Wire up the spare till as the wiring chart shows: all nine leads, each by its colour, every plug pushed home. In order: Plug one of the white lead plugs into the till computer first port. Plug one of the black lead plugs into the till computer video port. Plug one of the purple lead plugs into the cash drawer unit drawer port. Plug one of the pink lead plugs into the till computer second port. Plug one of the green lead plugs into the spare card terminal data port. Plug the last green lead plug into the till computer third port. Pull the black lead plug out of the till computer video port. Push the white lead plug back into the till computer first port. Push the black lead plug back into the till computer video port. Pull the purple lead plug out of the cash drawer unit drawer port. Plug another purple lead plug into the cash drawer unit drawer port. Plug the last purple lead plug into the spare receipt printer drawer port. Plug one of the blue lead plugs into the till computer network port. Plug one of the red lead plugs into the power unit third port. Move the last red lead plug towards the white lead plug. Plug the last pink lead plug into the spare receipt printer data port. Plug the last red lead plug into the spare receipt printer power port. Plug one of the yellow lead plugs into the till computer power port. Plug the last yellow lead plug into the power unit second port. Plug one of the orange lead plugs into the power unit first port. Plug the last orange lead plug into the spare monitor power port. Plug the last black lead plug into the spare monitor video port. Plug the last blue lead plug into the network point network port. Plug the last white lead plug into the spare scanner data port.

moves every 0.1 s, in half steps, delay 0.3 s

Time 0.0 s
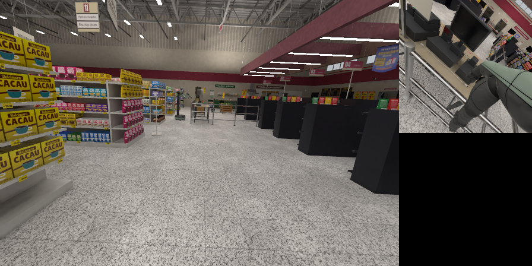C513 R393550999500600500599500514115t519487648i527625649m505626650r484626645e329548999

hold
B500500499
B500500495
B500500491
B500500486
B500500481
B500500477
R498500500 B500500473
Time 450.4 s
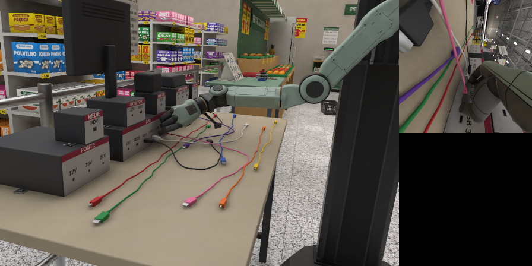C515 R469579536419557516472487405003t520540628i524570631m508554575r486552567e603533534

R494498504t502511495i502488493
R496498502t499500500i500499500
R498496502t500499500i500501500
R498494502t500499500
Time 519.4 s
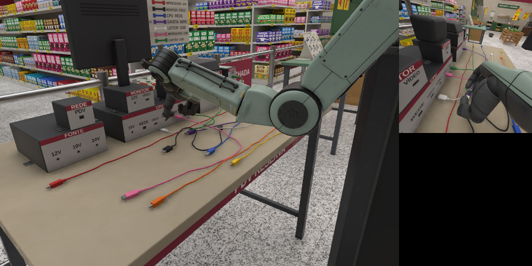C522 R476573469469589535572498569012t522534629i523578630m508552589r486548580e548541381

hold
hold
hold
R486508511
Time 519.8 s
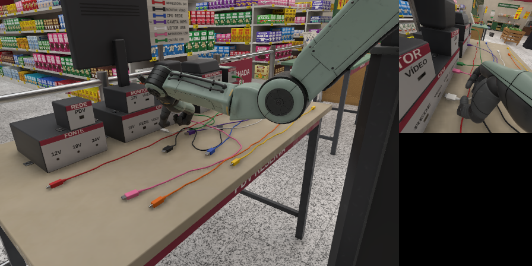C522 R472583477469588535572499569012t522534629i523578630m508552589r486548580e543536387

R473518522
R473526522500502500500
R479530517
R486528509
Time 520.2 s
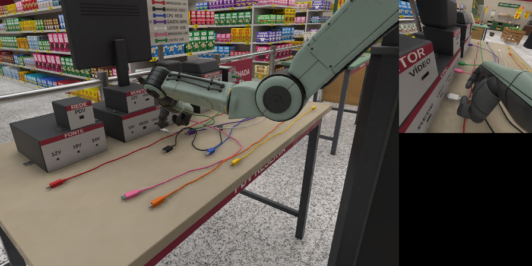C522 R470584478468588535572499569012t522534629i523578630m508552589r486548580e542535388

R494524505
R498522501
R500518500
hold
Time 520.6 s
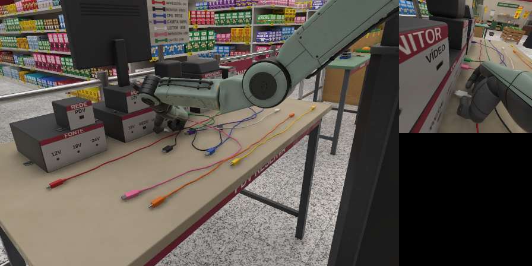C522 R465590481469588535573499568012t522534629i523578630m508552589r486548580e535529392

R500508500
hold
Rr500500499
hold
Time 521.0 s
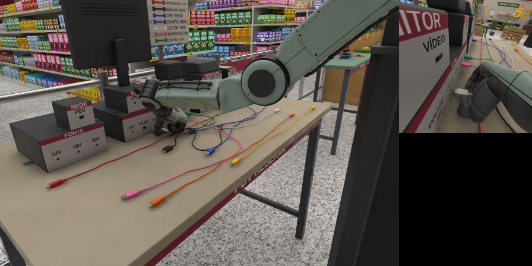C522 R465592482468588535573499568012t523535628i523578630m508552589r486548580e534528392

Rt499501501i500498500
Rt500504501i501495500
hold
Ri501495500
Ri500495500
Ri500495500
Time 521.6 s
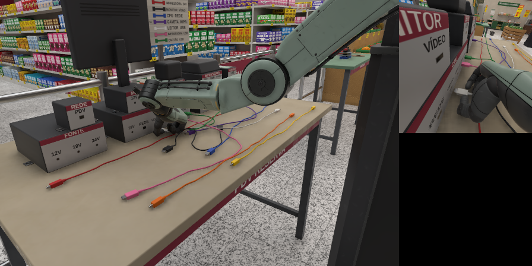C522 R465592482468588535573499569008t523537628i524575630m508552589r486549579e534528392

Rt499499500i500498499
Rt500509496i502491495m500500498r500500498
Rt501517492i503483490m500500496r500500496
Rt502521490i504480489
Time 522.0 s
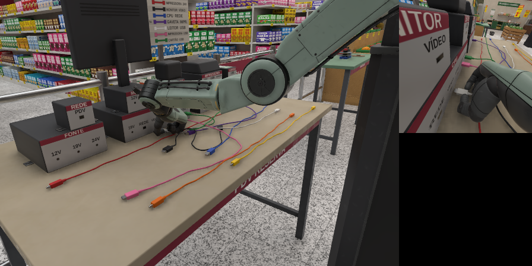C522 R465592482468588535573499568005t523538628i524571631m508552589r486548579e534528392

Rm500500496r500500497
Rt502521490m500500496r500500497
R502508499t502522489i502480487m500500496r500500497
Ri504479487m500500496r500501497
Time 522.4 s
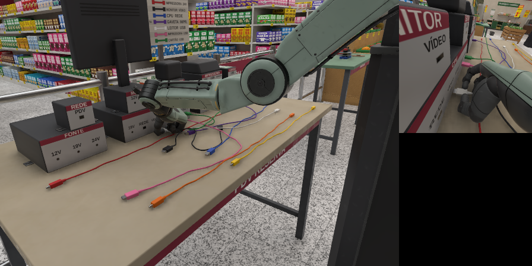C522 R465592482468588535573499568002t523539628i529569630m508552586r486549576e534528393

R504504498m500500496r500501497
R507486496
R512468497502500499500m500501497r500501497
R522452496503498501500t503520490i504480488m500501497r500501497
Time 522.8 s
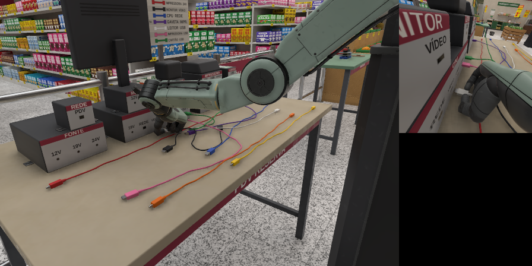C522 R465592482468588535573499568003t522539628i524570631m508552580r486549572e534527393

R540454496501496502500t503519491i504482489
R553472503502496504500t503521490i504480488m500501498r500501498
R553494512t504523489i505478486
R526514521t504523488
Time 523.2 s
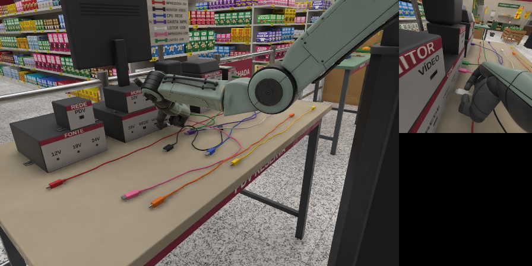C522 R469585481468588536572498569003t521539628i525570632m508553576r486551568e538532390

R496520524t504520490i504480487r500501500
R490512516502500499500t503517491i504482489
Rt503519490i504481487
Rt504518491i504481488
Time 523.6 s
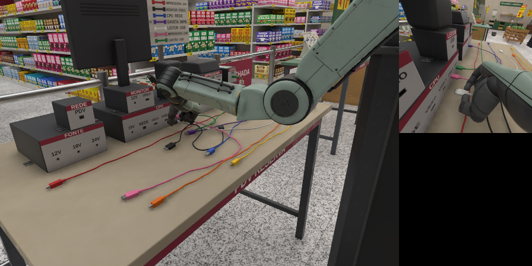C522 R476584484466587536571499570003t521540629i524570632m508554575r486551567e547538389

Rt503515493i503485491m500500499r500500499
Rt502511495i502488493
hold
Rm500500501r500500501
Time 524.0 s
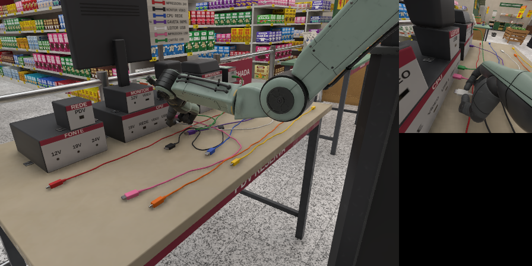C522 R476585486466587536571498570003t521540629i524570632m508554575r486552567e545536390

R495500504501502502500
R490502512501506502500
R487500515500508500500
R486500513500506500500
